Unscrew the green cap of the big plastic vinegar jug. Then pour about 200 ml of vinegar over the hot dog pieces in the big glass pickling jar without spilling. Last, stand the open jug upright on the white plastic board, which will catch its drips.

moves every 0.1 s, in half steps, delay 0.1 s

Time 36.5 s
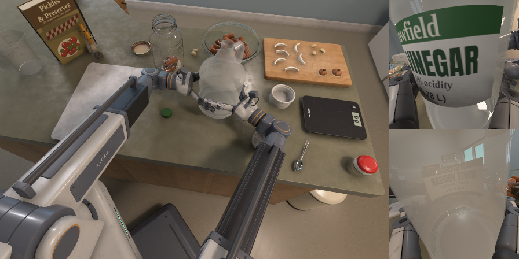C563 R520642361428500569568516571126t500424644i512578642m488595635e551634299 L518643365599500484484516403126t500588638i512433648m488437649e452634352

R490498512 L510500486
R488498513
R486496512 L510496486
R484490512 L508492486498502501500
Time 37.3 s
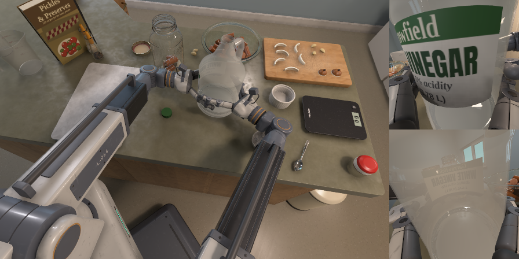C563 R518637361428502569568522570126t500425645i512578642m488595635e549629298 L516638365599502484484509402126t500587639i512433648m488437649e450629351

R451440498478494512500 L473438471478498512500
R446438499473496513500 L469436470473498513500
R443438496471496514500 L467438469469496512500
R441442495471494514500 L467440471467496511500
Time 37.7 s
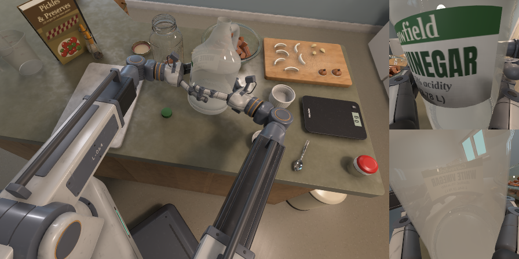C563 R510625358425508565562542566126t500425645i512578642m488595635e543616297 L508627362599508487488488401126t500587639i512433648m488437649e442616346

R440446497470494516500 L467442471467496511500
R440450497470496516500 L467446471467496511500
R439454494471496514500 L466448473467494511500
R438456496471496514500 L468450474467494511500
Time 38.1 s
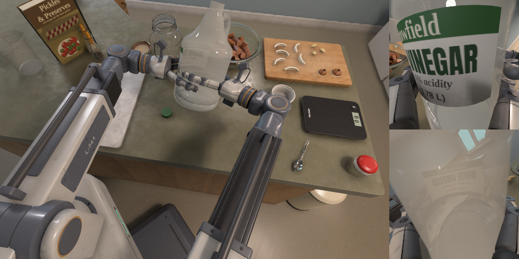C563 R500615356422513561554562556126t500425645i512578642m488595635e537604297 L498617359598513489494464407126t500587639i512434648m488437649e435606341

R440458497471496514500 L468452476468494509500
R440458497469496514500 L469452476468494509500
R441458495469496514500 L469454476468494509500
R439460494471496514500 L469454478468492509500
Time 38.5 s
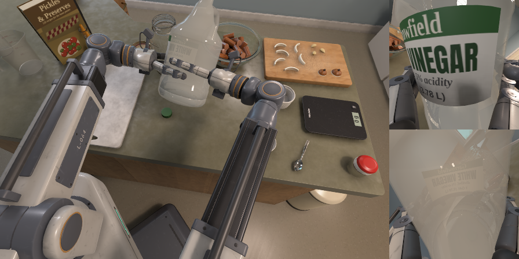C563 R490606354418519554544580540126t500426645i512578642m488595634e531595298 L488608356598519490503440420126t500587639i512434648m488437649e428597338

R440462497471498514500 L470454481469492507500
R440464497469498512500 L470456481471492508500
R440466497469498512500 L472460481471492508500
R442468497469496512500 L472462483471492508500
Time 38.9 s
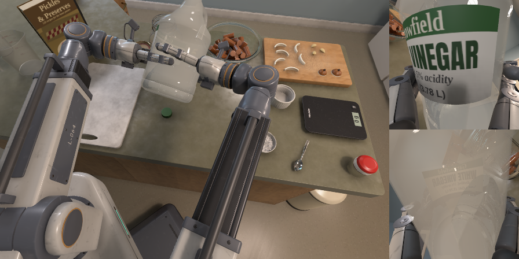C563 R482600352415522548537590524126t500426645i512578642m488595634e525587299 L480602355597522490510426434126t500587639i512434648m488437649e421589335

R444470500472496510500 L475464486472492509500
R444474500472498509500 L476466489473492507500
R445476502473498507500 L476468491475492507500
R444480504473496507500 L477472493475490507500
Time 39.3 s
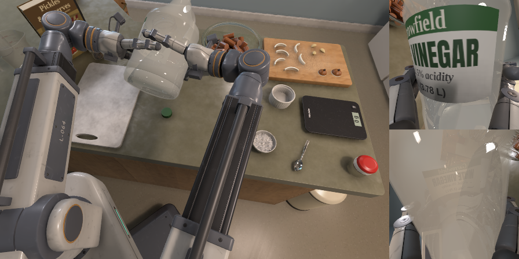C563 R474594352413525541530595506126t500426645i512578642m488595634e519580303 L471596354596525490517415451126t500587639i512434649m488437649e415583334

R446482505475496507500 L478474496477490506500
R448484506477496506500 L482476499479490506500
R450486506478496504500 L484478499480492504500
R452488507480496504500 L485480500482492505500
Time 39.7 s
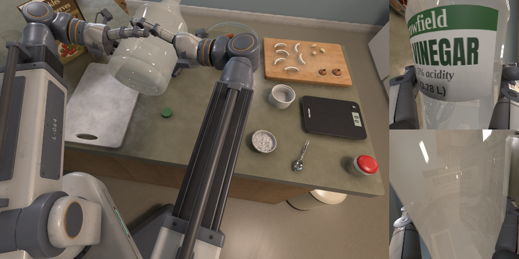C563 R467591353410527534525596491126t500426645i512578642m488595634e515577309 L464593355596527492523408468126t500587639i512435649m488437649e410580335

R459490505482498503500 L492482500486494504500
R464492502487498500500 L497486497489496503500
R468494501492498500500 L503488497493496502500
R473496500494498500500 L506488495
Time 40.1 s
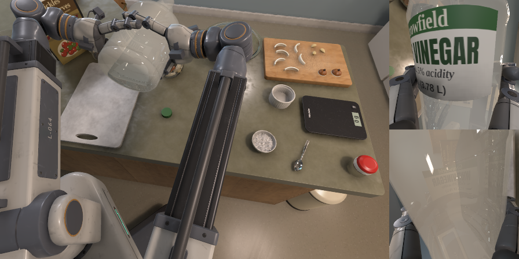C563 R463589355409528530524595482126t500426645i512578642m488595634e513575312 L460591356596528492526406478126t500587639i512435649m488437649e407578336

L510490495499498502500
hold
hold
R478500498 L512492495
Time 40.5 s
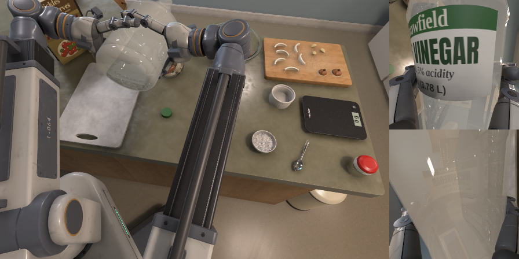C563 R463589355409528529524595481126t500426645i512578642m488595634e512574313 L460591356596528492526406479126t500587639i512435649m488437649e406578336

R477500499 L509492497
R473500500 L507492498
R470500502498502499500 L505492497501498502500
R468500501 L501494498499496502500
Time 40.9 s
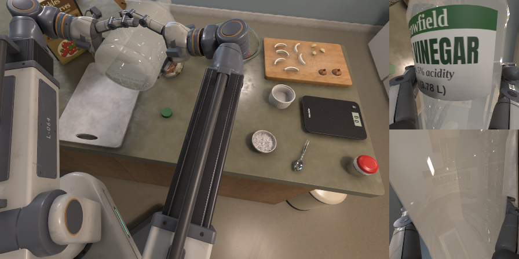C563 R462590355409528529523595481126t500426645i512578642m488595634e511575313 L458591356595529492527406479126t500587639i512435649m488437649e405578336

R466500502 L498494499
R463500504496502499500 L498494501500496500500
R463500504 L498494501499494502500
R467500505 L500494500
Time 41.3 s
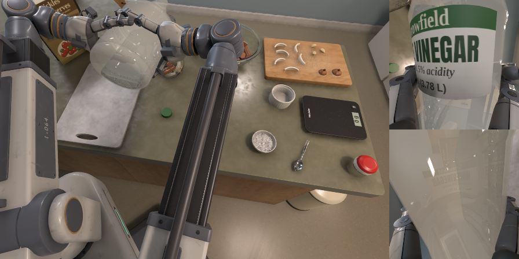C563 R458590356409528530523595479126t500426645i512578642m488595634e508575314 L455592358596529495527406481126t500587639i512435649m488437649e402578336

R470500504 L502494499501496502500
R473500500 L507494498
R475500499499502498500 L509492497
L512492495
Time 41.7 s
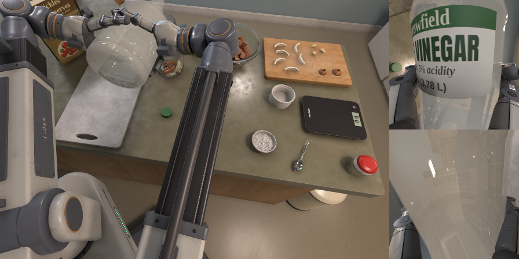C563 R456590357409528530522595479126t500426645i512578642m488595634e507575314 L453592358596529495527406482126t500587639i512435649m488437649e401578337

hold
hold
R480498498496500499500 L514490496499498502500
R479496500494500500500 L514488496497498503500
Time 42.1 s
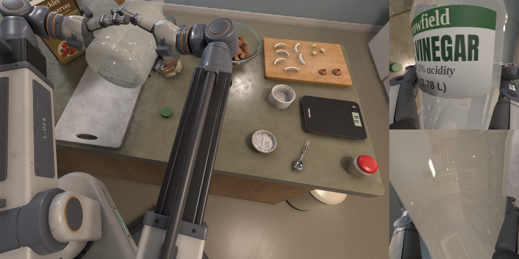C563 R456590357409528529522595478126t500426645i512578642m488595634e507575314 L453592358596529495528405483126t500586639i512435649m488437649e401578337

R479494500490500499500 L513486498495498503500
R479492500488500499500 L511484497493498504500
R479490502487500500500 L511484497491498503500
R479488502487500500500 L513482500491498503500
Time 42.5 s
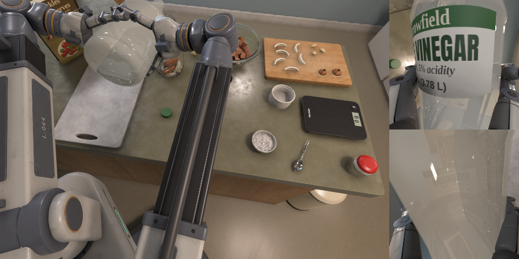C563 R456588358408529527521593470126t500426645i512578642m488595634e507573317 L453590359595530493529405491126t500586639i512435649m488437649e401577338

R480488503487500500500 L515482500491498503500
R480488503488500499500 L515482500493500504500
R481490501490500499500 L515482500493500504500
R481490501492500500500 L515484500495498503500
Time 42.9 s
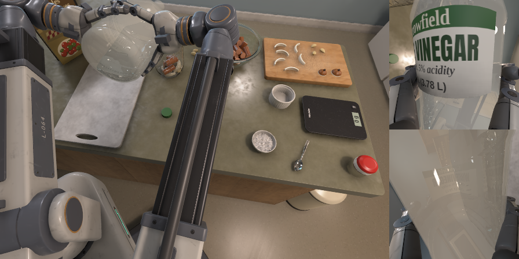C563 R456586359408530525520591464126t500426645i512578642m488595634e507571319 L453588360595530491530405497126t500586639i512435649m488437649e401574341

R481492501492500500500 L515484498495498503500
R480492498494500498500 L513486498497500503500
R480492498494500498500 L513486498499500502500
L515488498499498502500
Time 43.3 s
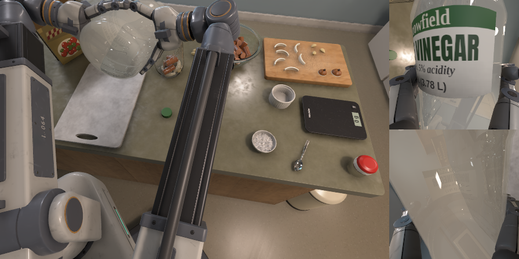C563 R456585360408530523519589460126t500426645i512578642m488595634e507570321 L453587360595530490531405502126t500586639i512435649m488437649e401573342

hold
R480496496 L514490496
R480496496499500498500
hold
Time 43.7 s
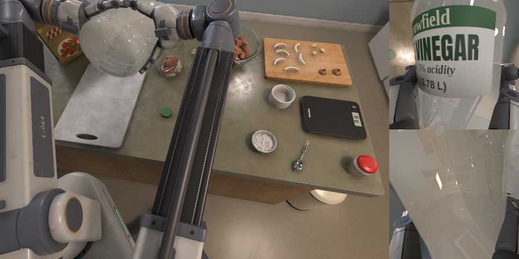C563 R456585360408531523519589459126t500426645i512578642m488595634e507569321 L453587361595530490531405502126t500586639i512435649m488437649e401573342

L514492496501500502500
hold
hold
R480498496499500498500
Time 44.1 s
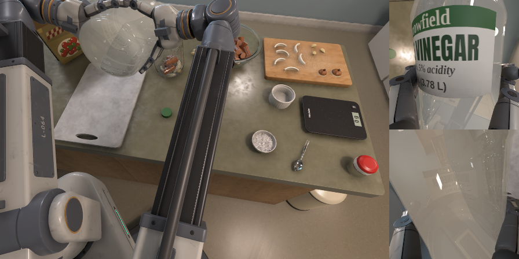C563 R456585360408531523519589459126t500426645i512578642m488595634e507569321 L453586361595531489531405503126t500586639i512435649m488437649e401573343

L514490496
R480496496
hold
hold
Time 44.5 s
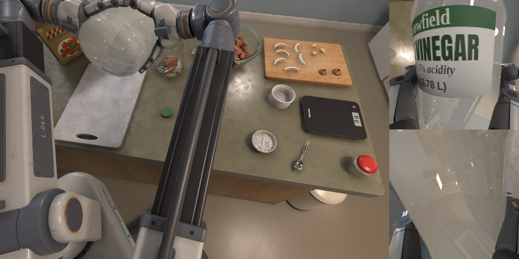C563 R456584360408531523519589458126t500426645i512578642m488595634e507569321 L453586361595531489531405503126t500586639i512435649m488437649e401572343

hold
R480498496499500498500
L515492498501500502500
hold
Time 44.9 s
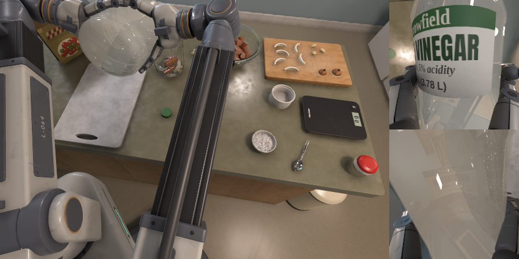C563 R456584360408531523519589458126t500426645i512578642m488595634e507569321 L453586361595531489531405503126t500586639i512435649m488437649e401572343

R480498496 L514492496
R480498496499498498500 L514490496
R480496496
R480498496499500498500
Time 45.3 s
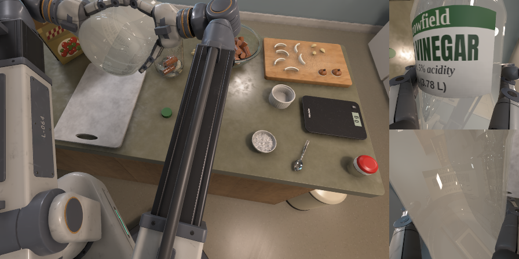C563 R456584360408531523519589458126t500426645i512578642m488595634e507569322 L453586361595531489531405504126t500586639i512435649m488437649e401572343

L514492496501498502500
hold
R480498496
hold
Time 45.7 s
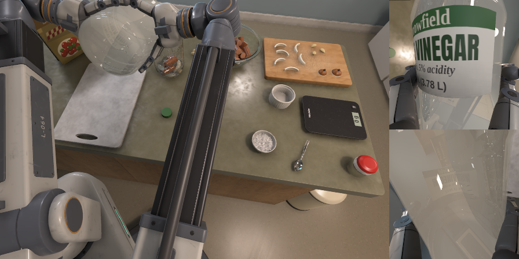C563 R456584360408531523519588457126t500426645i512578642m488595634e507569322 L453586361595531489531405504126t500586639i512435649m488437649e401572343

hold
R480496496499500498500 L514490496
hold
hold
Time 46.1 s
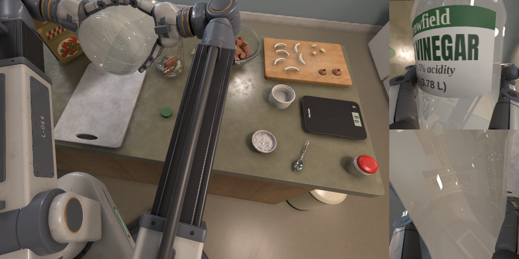C563 R456584360408531523519588457126t500426645i512578642m488595634e507568322 L453586361595531489531405504126t500586639i512435649m488437649e401572343

hold
L513492498
R480498496 L513492498501500502500
hold
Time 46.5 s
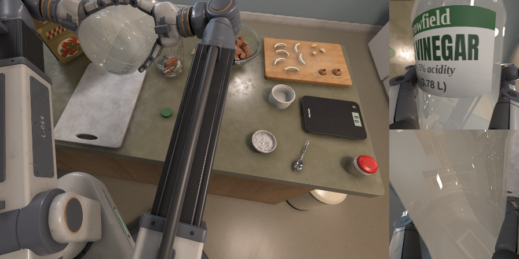C563 R456584360408531523518588457126t500426645i512578642m488595634e507568322 L453585361594531489532405505126t500586639i512435649m488437649e401572344

L514492496
R480498496499500498500
hold
R480498496
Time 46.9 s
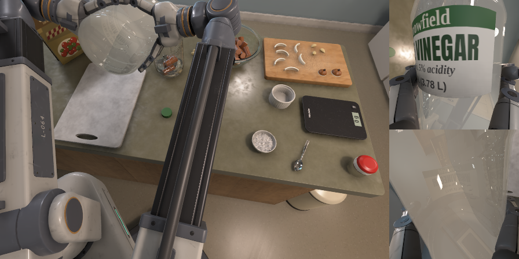C563 R456584360408531523518588456126t500426645i512578642m488595634e507568322 L453585361594531488532405505126t500586639i512435649m488437649e401572344

R480498496499498498500 L514492496
hold
R479504494503500497500 L514498494506498500500
R480512490509500497500 L513506491513498500500
